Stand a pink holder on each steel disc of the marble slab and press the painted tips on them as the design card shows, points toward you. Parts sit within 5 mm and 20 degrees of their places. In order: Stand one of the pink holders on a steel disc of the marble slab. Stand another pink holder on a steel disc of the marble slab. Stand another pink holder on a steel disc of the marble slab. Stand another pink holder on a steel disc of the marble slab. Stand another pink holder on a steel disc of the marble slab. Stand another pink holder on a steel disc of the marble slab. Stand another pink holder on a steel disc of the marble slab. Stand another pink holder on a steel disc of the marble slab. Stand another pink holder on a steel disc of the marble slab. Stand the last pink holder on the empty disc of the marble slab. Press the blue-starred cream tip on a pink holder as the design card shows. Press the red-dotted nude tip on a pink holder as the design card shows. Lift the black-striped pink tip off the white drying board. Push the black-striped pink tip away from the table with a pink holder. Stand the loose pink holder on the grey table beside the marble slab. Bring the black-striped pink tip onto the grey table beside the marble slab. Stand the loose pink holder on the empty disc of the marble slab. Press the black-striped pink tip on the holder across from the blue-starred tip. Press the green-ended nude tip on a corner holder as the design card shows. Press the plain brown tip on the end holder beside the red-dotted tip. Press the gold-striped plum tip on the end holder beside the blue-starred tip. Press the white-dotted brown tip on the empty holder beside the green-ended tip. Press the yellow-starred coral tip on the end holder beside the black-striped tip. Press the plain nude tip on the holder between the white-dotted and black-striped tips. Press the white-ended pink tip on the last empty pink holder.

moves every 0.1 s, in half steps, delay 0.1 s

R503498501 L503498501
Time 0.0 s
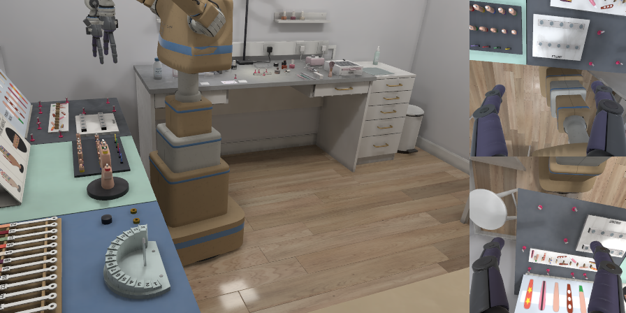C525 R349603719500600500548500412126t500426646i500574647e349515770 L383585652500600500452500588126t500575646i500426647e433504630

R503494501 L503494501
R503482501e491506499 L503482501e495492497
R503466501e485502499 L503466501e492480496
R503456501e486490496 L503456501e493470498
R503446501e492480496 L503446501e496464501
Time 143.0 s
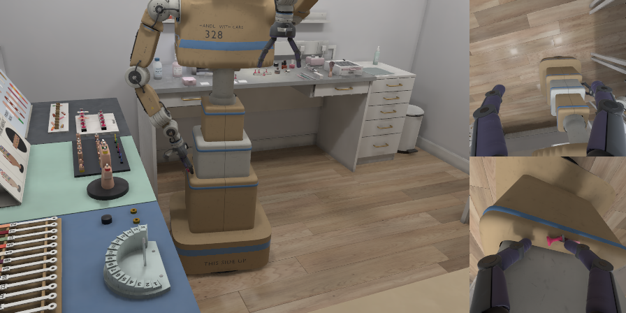C525 R455724690533593519450500587047t500468646i500532647e401612683 L544578624500600500402500481126t500575646i500426647e582504661

Rt500506500i500494500
Rt500506500i500494500
Rt500506500i500494500
Rt500506500i500494500
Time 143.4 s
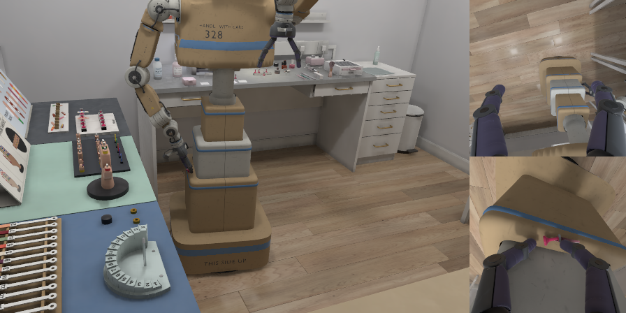C525 R455724690533593519450500587033t500475646i500525647e401612683 L544578624500600500402500481126t500575646i500426647e582504661

Rt500506500i500494500
Rt500506500i500494500
Rt500506500i500494500
Rt500502499i500498499
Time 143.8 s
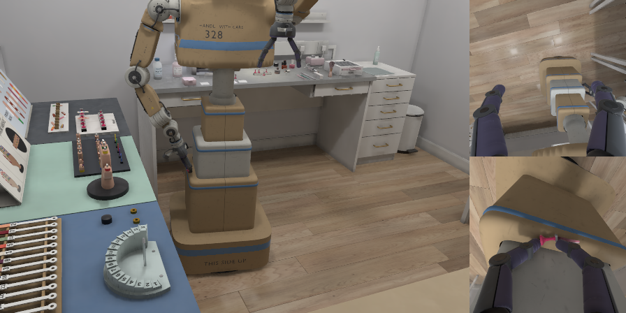C525 R455724690533593519450500587021t500482647i500519647e401612683 L544578624500600500402500481126t500575646i500426647e582504661

Rt500504498i500493497
Rt500506497i500491496
hold
hold
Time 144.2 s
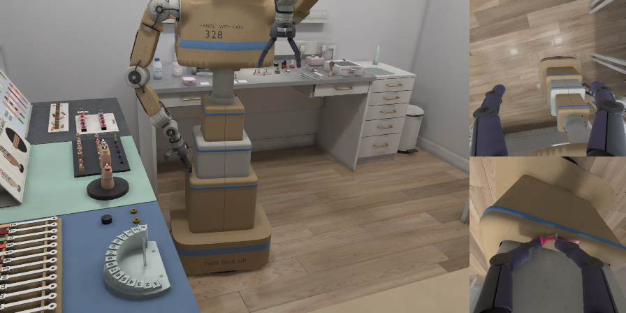C525 R455724690532593519450500587017t500484646i500518646e401612683 L544578624500600500402500481126t500575646i500426647e582504661

hold
hold
hold
R500496500
R497496499
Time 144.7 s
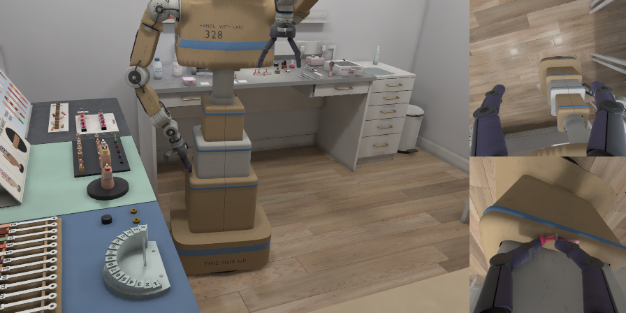C525 R455724690532593519450500587017t500484646i500518646e401612683 L544578624500600500402500481126t500575646i500426647e582504661

R495494497
R492494496
R491494497
R490494495
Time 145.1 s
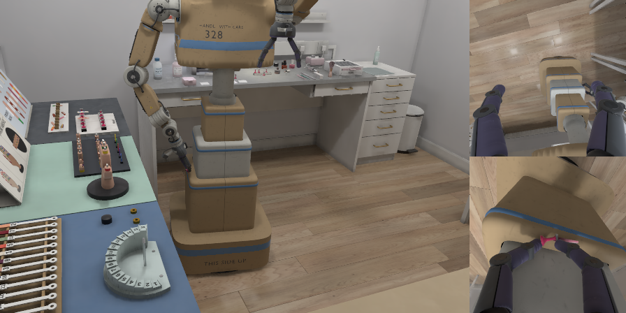C525 R453723689532593519450500587017t500484645i500518646e400612683 L544578624500600500402500481126t500575646i500426647e582504661

R492492496
R495492497
R496494499
hold
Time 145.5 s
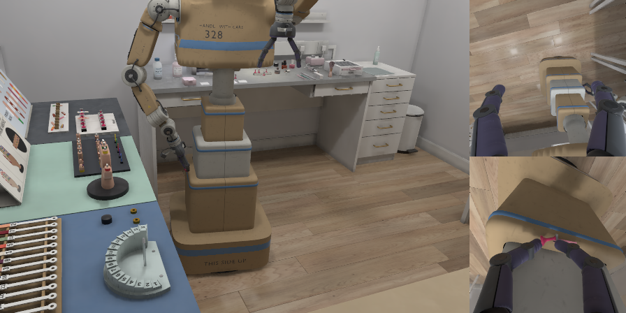C525 R452722688532593519450500587017t500484645i500518646e398611683 L544578624500600500402500481126t500575646i500426647e582504661

hold
hold
R501474502500502500500
R497448503
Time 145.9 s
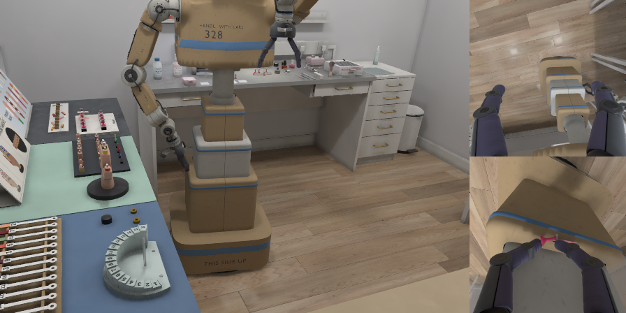C525 R452721688533593519450500587017t500484645i500518646e397611682 L544578624500600500402500481126t500575646i500426647e582504661

R487428504500504500500
R477418508500504500500
R470412512500506500500
R467414513500508500500
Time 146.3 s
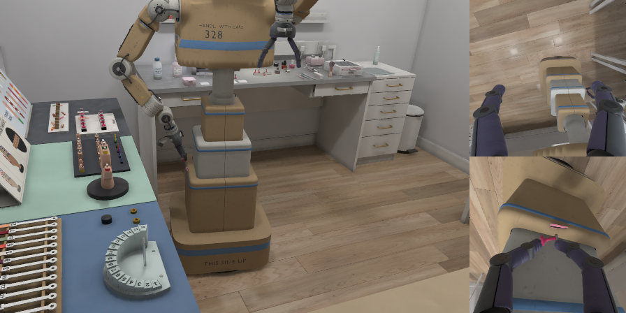C525 R448706689533593518453500588017t500484645i500518646e385605683 L544578624500600500402500481126t500575646i500426647e582504661

R467416513499508498500
R467416513499506498500
R467414513502508499500
R466414511502508499500
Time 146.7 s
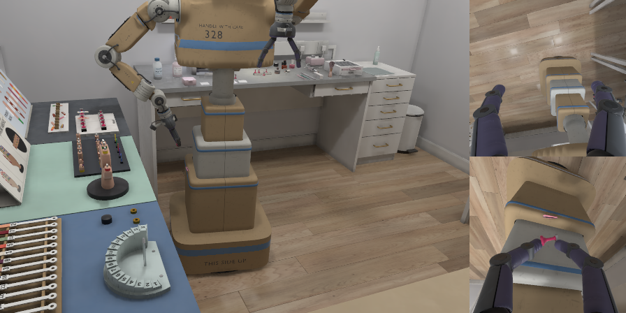C525 R441688691534593515457500591017t500484645i500518646e371593684 L544578624500600500402500481126t500575646i500426647e582504661

R464414512500508500500t500504499i500491497
R462418513500508500500
R457418510500508500500
R450422508499508498500
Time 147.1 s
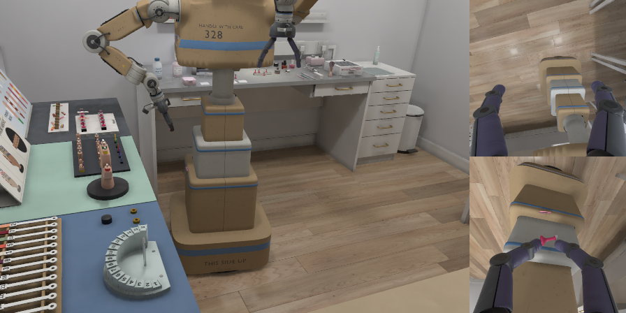C525 R433671693534593514463500593017t500484646i500518646e360578684 L544578624500600500402500481126t500575646i500426647e582504661

R443430507499508498500
R436436505502508499500t500504499
R431438502502508499500t500503500i500497500
R429442501500508500500t500501502i500501503
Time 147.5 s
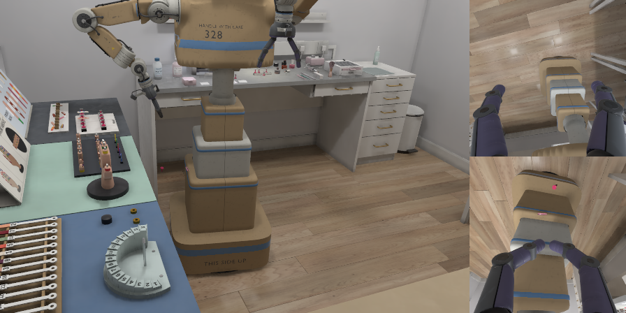C525 R420656694535593512468499595005t500488644i500510644e353556680 L544578624500600500402500481126t500575646i500426647e582504661

R424448500498510501500t500502502
R449466500t500503501i500500502
R479486501t500505500i500496501
Rt500505500i500495500
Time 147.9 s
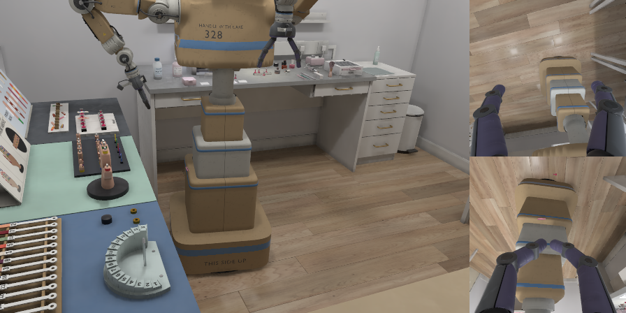C525 R408648694535593510473500596002t500491646i500510647e354537673 L544578624500600500402500481126t500575646i500426647e582504661

Ri500495500
Rt500503499i500495498
Rt500506497i500491496
Rt500505498i500493497
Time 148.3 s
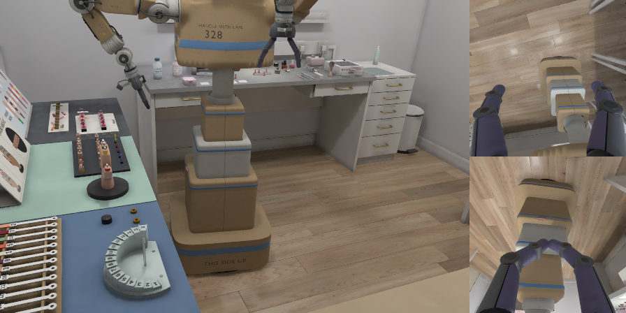C525 R408648694536593510473500596000t500494647i500507647e354536673 L544578624500600500402500481126t500575646i500426647e582504661

hold
hold
hold
Rt500504498
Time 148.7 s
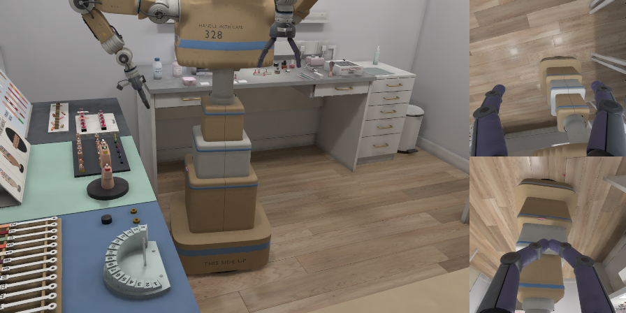C525 R408648694536593510473500596000t500495646i500507647e354536673 L544578624500600500402500481126t500575646i500426647e582504661

Ri500494498
Rt500503498 B500501496
B501505486
Ri500495497 B502510471
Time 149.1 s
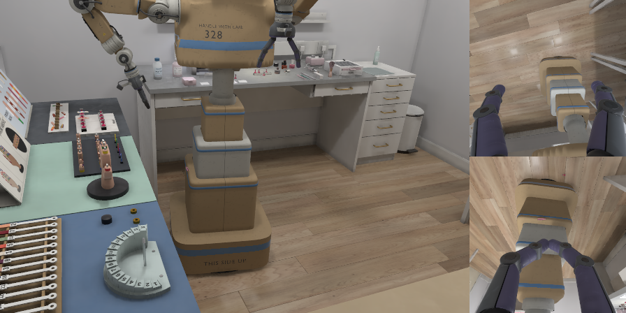C525 R408648695536593510474500597000t500494646i500507647e354536674 L543578623500600500402500482126t500575646i500426647e582504661

B503515457
B504520444
Ri500495498 B505523434
B506525429
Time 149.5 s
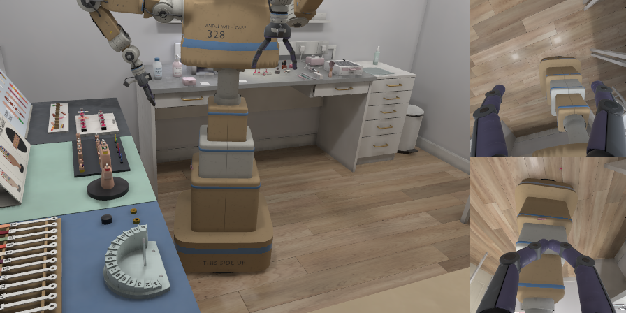C525 R414648706537593505488500599000t500494646i500507646e357536691 L538578617500600500400500495126t500575646i500426647e582504650

Rt500503498i500495498 B506526427
B506525429
B505522436
Rt500502499 B504520443
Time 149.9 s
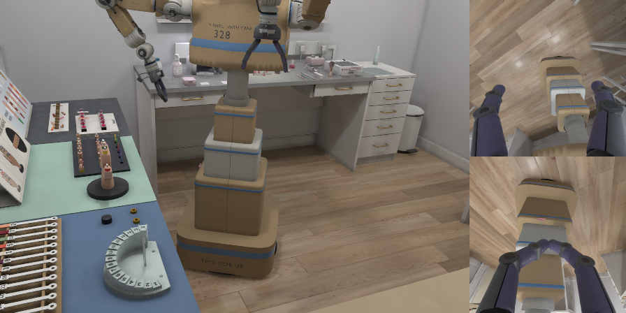C525 R425648722537593497509500600000t500494645i500507646e366536718 L528579608500600500401500516126t500575646i500426647e577504632

Ri500496498 B503515456
B502510470
B501505486
hold
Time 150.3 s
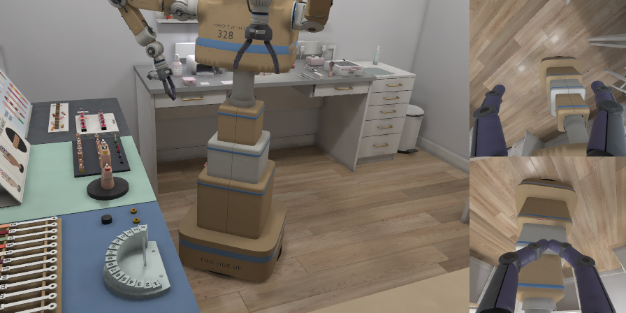C525 R432648729536593493520500598000t500494646i500507646e375536735 L522578605500600500404500528126t500575646i500426647e572504621

hold
hold
hold
Rt500502499
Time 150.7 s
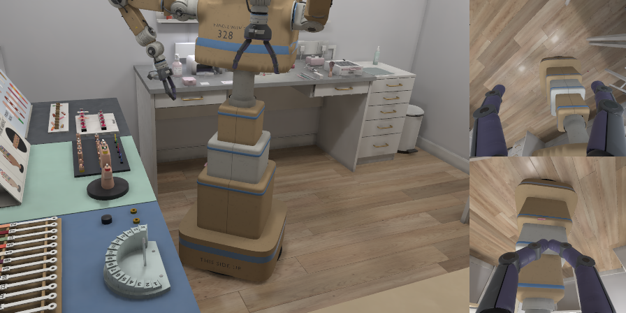C525 R432648729536593493520500598000t500494646i500507646e375536736 L521578605500600500404500528126t500575646i500426647e572504621

Rt500494502i500505502
Rt500473508i500527507
Rt500450506i500543507
Rt500442499i500561499
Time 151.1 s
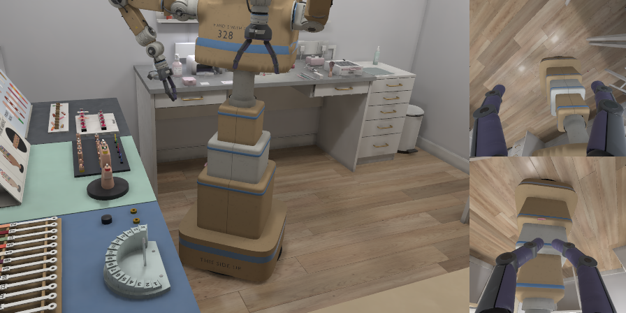C525 R432648729536593493520500598026t500478651i500521651e375536736 L522578605500600500404500528126t500575646i500426647e572504621

Rt500461495
Rt500477494i500528493
Rt500489496
hold
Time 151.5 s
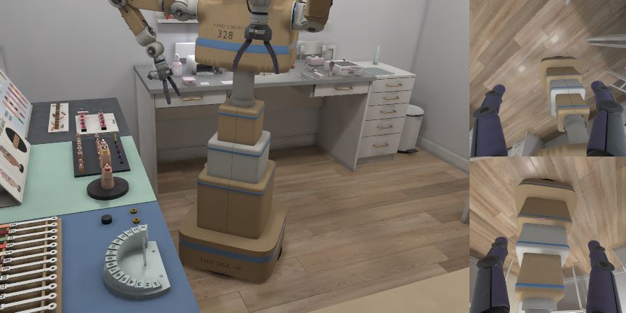C525 R432648729536593493520500598126t500427648i500573648e375536735 L522578605500600500404500528126t500575646i500426647e572504621

Ri500501499
R501498502500502500500t500505500i500495499
R499506503501520504500t500514500i500487499
R497518503503542508500i500489499
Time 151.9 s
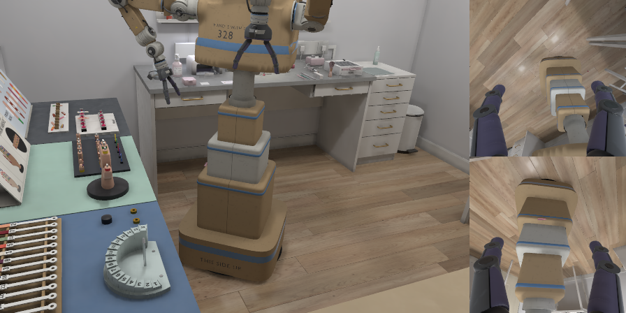C525 R432648729536593492522500597126t500427647i500571647e375536735 L522578605500600500404500528126t500575646i500426647e572504621

R494524502503558509500t500510499i500490499
R492528503504568511500t500507500i500489500
R492530503506570513500t500506500i500488500
R492530503508572512500t500506500i500488500
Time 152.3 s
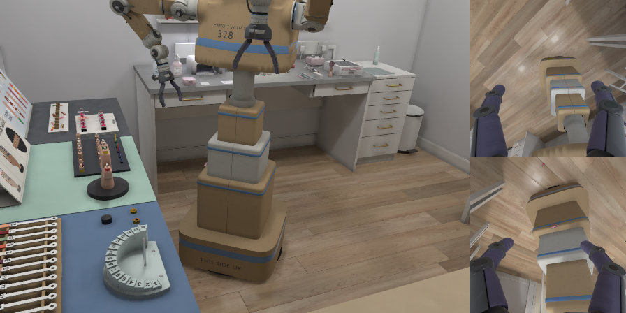C525 R430654729524595482561500579099t500441646i500556647e376544740 L522578605500600500404500528126t500575646i500426647e572504621

R492530503510572509500t500506500i500488498
R492530501511570507500t500507500i500488493
R494530500511570507500t500508500i500487488
R491530499513572506500t500508499i500488486
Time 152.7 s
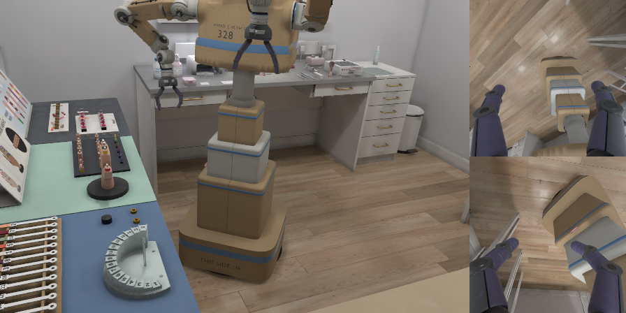C525 R428661729508598481593499537075t500449646i500540643e379555745 L522578605500600500404500528126t500575646i500426647e572504621

R491530499512570504500t500508496i500489490
R491530499511570502500t500508492i500490495
R492530501512570498500t500509490i500491499
R492530501511570496500t500512488i500489500
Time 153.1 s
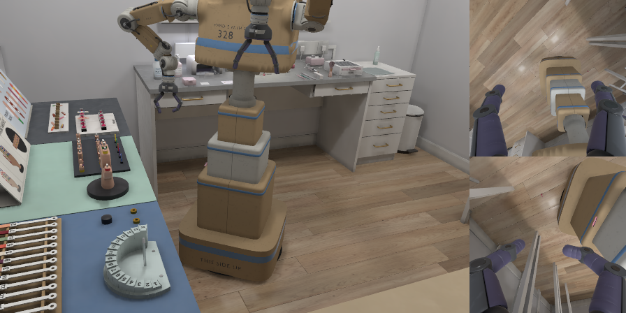C525 R425668729498599488599500486050t500460641i500527631e381563747 L522578605500600500404500528126t500575646i500426647e572504621

R489532499509572497500t500510491i500495500
R489532499509570497500t500508495i500495500
R490536501507572496500t500506498
R490536501505572496500t500505500
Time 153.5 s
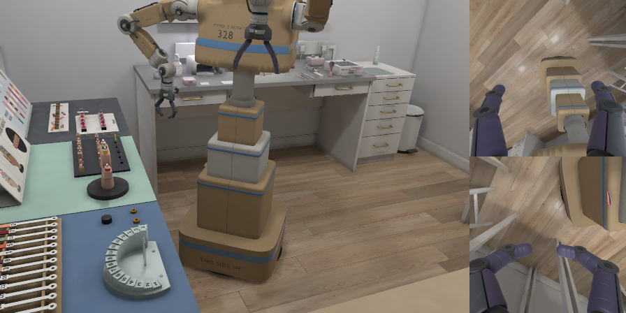C525 R422676729497600496579500438030t500472630i500519631e382567745 L522578605500600500404500528126t500575646i500426647e572504621

R490538501504572494500t500507500
R490540501503570495500t500506500i500499500
R492542501501572497500t500505500
R490542501501574497500t500504500
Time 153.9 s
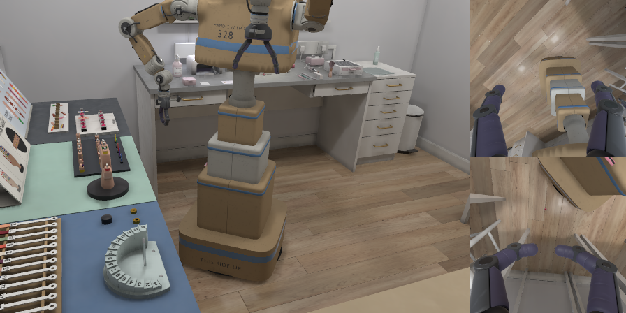C525 R420685729499600499537500407021t500479630i500517631e383571745 L522578605500600500404500528126t500575646i500426647e572504621

R490542501502572499500t500500499i500496498
R490544501500570500500t500501500i500500499
R490544501500570500500t500501500
R490544501500572500500i500502501
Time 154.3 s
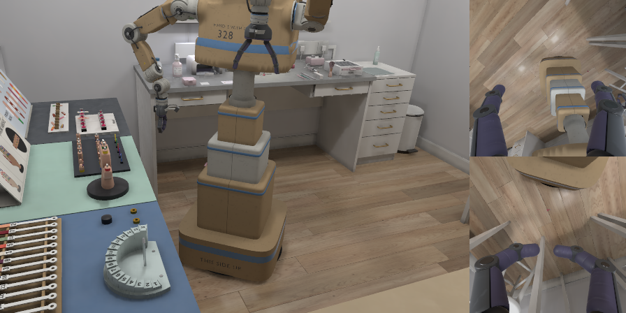C525 R417695729500600500485500401018t500481630i500516630e387577745 L522578605500600500404500528126t500575646i500426647e572504621

R489544499500570500500i500501501
R489546499500570500500e523534501
R490544501499570503500e525534500
R490544501499572503500
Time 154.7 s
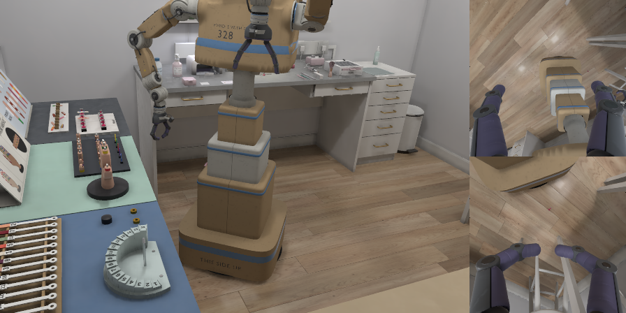C525 R415706729500600500438500422018t500482630i500517631e392584746 L522578605500600500404500528126t500575646i500426647e572504621

R490544501500572500500
R490544501500570500500
R490540501501562502500
R494530500501550502500
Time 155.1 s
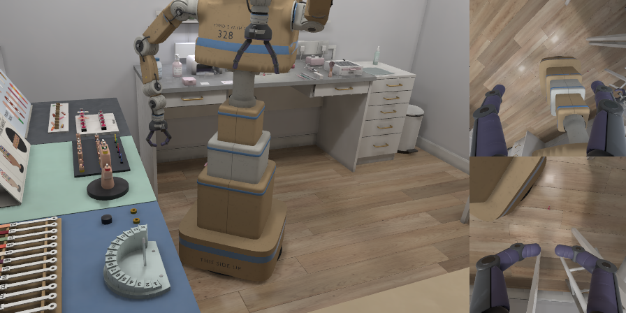C525 R413716729500600500407500463018t500482630i500517631e399592747 L522578605500600500404500528126t500575646i500426647e572504621

R497516499500530500500
hold
R500498500498502501500
hold
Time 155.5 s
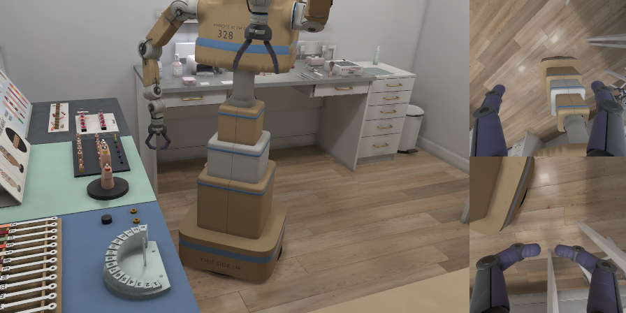C525 R412719729500600500402501481018t500482630i500517631e403596747 L522578605500600500404500528126t500575646i500426647e572504621

hold
R503498501
hold
hold
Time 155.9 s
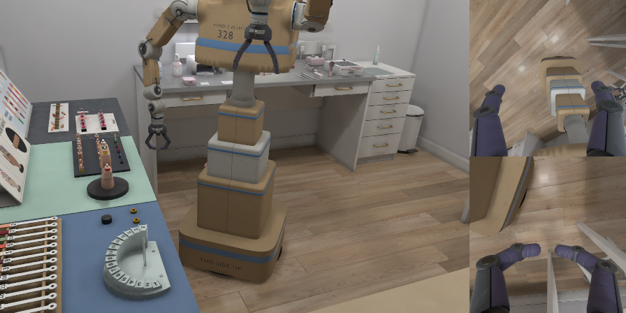C525 R412719729500600500402500482018t500482630i500517631e403596747 L522578605500600500404500528126t500575646i500426647e572504621

R500500500 L503500501
R500506500e503510501 L503506501e497510499
R503512501e506518506 L503514501e497518499
R503518501e507524508 L503520503e497524499
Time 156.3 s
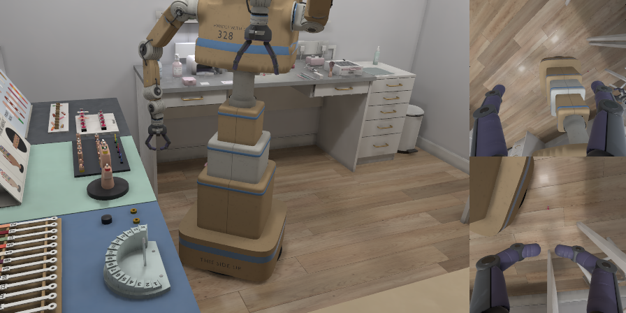C525 R412721729500600500402500482018t500482630i500517631e404597747 L521580605500600500404500528126t500575646i500426647e572505621

R501524502e506530506 L503526503e498528501
R501532502e506538506 L503534501e497536499
R503538501e508544506 L503538501e499542498
R503544501e509548503 L503544501e499544496
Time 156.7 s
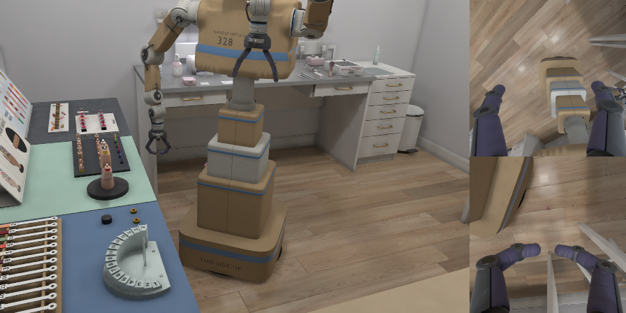C525 R412727729500600500402500482018t500482630i500517631e405603749 L521587605500600500404500528126t500575646i500426647e572511620

R501548502e513552500 L503550501e500548494
R501546502e511550501 L503548503e498546494
R503542501e509546501 L503542503e499544496
R501538502501500502500e505542503 L503538501e499540496
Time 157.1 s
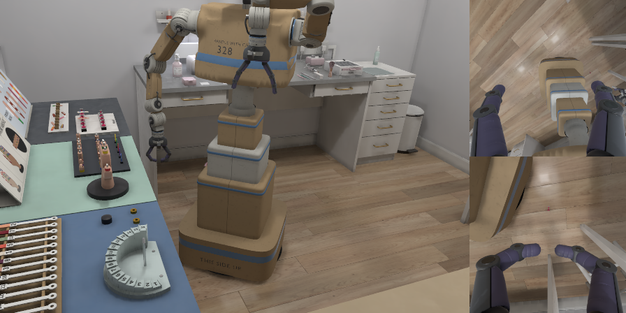C525 R412738729500600500402500481018t500482630i500517631e407613749 L521597605500600500404500528126t500575646i500426647e572521619

R500538500e505542503 L503540501e499542496
R500538500e504542501 L503538501e499542496
R502536499500500500500e503540501 L503536501e499540498
R503538501e503542501 L503540501e499542496
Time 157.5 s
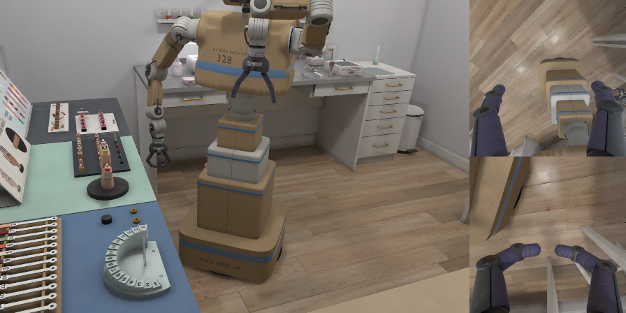C525 R412747729500600500402500481018t500482630i500517631e409622750 L521606605500600500404500528126t500575646i500426647e573529618

R501538502e503542503 L503538503e499542496
R501540502e505544503 L503540503e499544496
R501536502e503540501 L503538501e499540496
R503538501e503540501 L503538501e499540496
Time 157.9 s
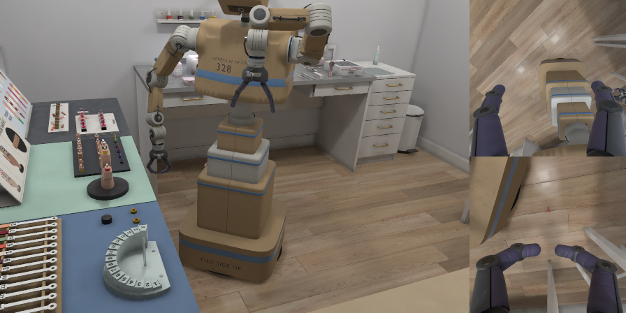C525 R412755729500600500402500481018t500482630i500517631e409631750 L522615605500600500404500528126t500575646i500426647e573538618

R503540501e504544501 L503542501e498542494
R501540502e504542501 L503540501e498544494
R501538502e503542501 L503538501e498542494
R503536501e503540501 L503538501e499540496
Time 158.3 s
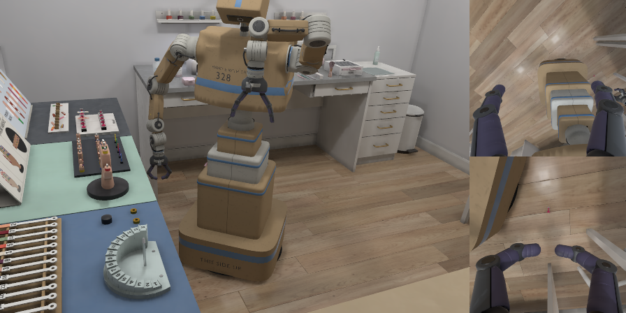C525 R412764730500600500402500481018t500482630i500517631e410640751 L522624605500600500404500528126t500575646i500426647e573547617

R503538501e503542501 L503540501502500499500e498542494
R500536500e502542499 L503538501e498542494
R500538500e502542499 L503538501e498542494
R500540500e506544498 L503540501e500542494
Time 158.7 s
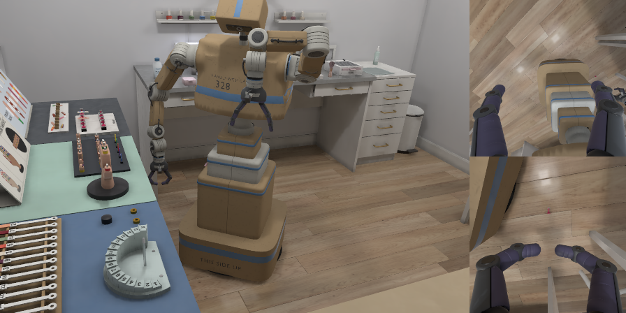C525 R412773730500600501402500481018t500482630i500517631e411649751 L522633605500600501404500528126t500575646i500426647e573556616

R500540500500500500500e506544498 L503540501e500542494
R502538499e504542499 L503540501e500542494
R503536501e503540501 L503538501e500542494
R501534502e503538501 L501536502e500540494
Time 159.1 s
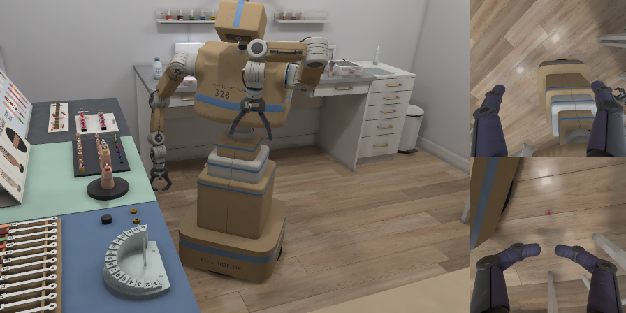C525 R412782730500600501402500481018t500482630i500517631e412658751 L522642605501600501404500528126t500575646i500426647e573565614

R501540502e504542499 L501540504e500542494
R500542500e505544496 L503542501e499544492
R500538500e504542499 L503538501e500542494
R500538500e504542501 L503538501e500542494
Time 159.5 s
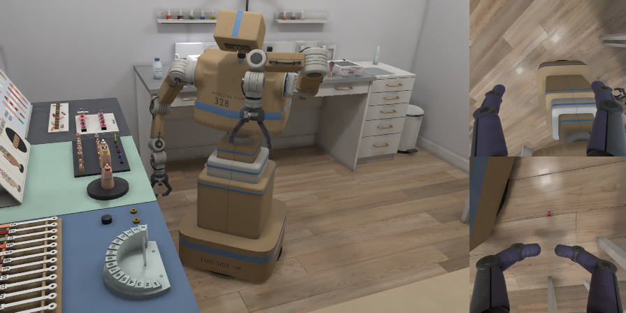C525 R412791730500600501402500481018t500482630i500517631e413667751 L522651605500600501404500528126t500575646i500426647e574574613

R503538501e503542501 L503540501e500544494
R502540499e504544499 L503542501e499546492
R500542500e506544498 L501542502e499544492
R500542500e506544498 L501540502e499544492
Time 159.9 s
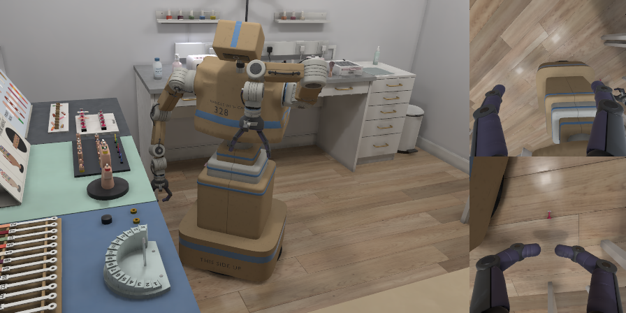C525 R412800730500600501402500481018t500482630i500517631e413676751 L522660605501600501404500528126t500575646i500426647e574583611

R500540500e506544498 L503542501e501546491
R500540500e506542498 L503540501e501544491
R500540500e506544498 L503540501e501544491
R502540499e506542500 L503538501e499542492
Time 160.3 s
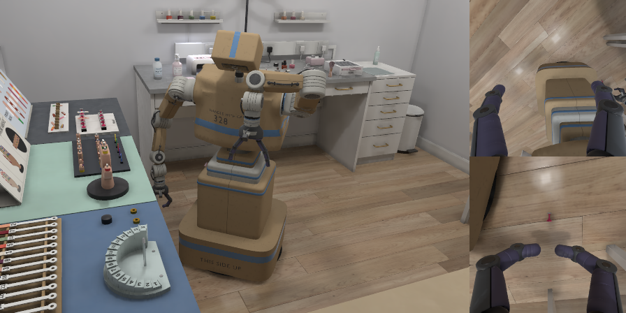C525 R412809730500600501402500481018t500482630i500517631e415685750 L522669605500600501404500528126t500575646i500426647e574592610

R502536499e507540502 L503536501e499542492
R499530498e504536505 L501530502e500538494
R500524500e504530505 L501524502e501532496
R499518498e507522502 L503516501498500501500e501522496
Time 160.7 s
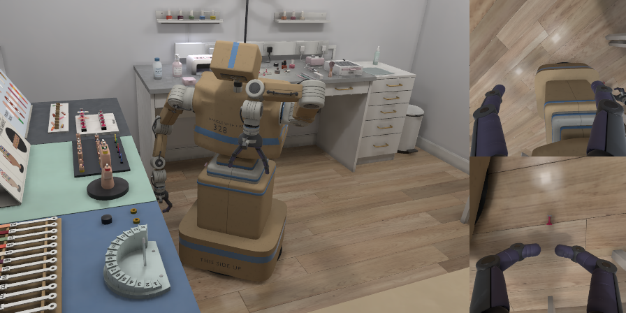C525 R412817730500600501402500481018t500482630i500517631e416694751 L522676605500600501404500528126t500575646i500426647e574601608

R499512498e508516499 L503510501e501514496
R499506498498500501500e508510499
hold
hold
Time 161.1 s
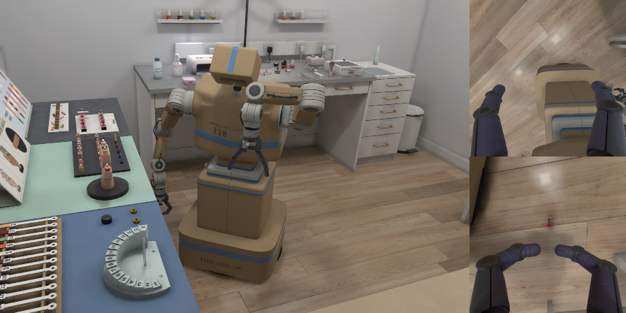C525 R412819729500600500402500481018t500482630i500517631e417697751 L522678605500600500404500528126t500575646i500426647e575604608

hold
hold
hold
hold
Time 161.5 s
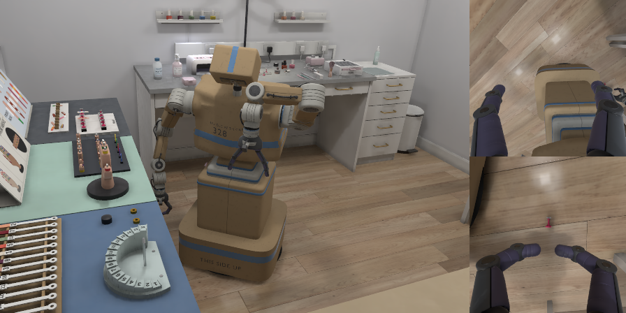C525 R412819729500600500402500481018t500482630i500517631e417697751 L522678605500600500404500528126t500575646i500426647e575604608

R503504501e509508501 L501506502
R502516506e522524503 L503520501e498522494
R503532508502500499500e528540501 L503538501502500499500e499538490
R502546506e528552495 L503550501e499550485
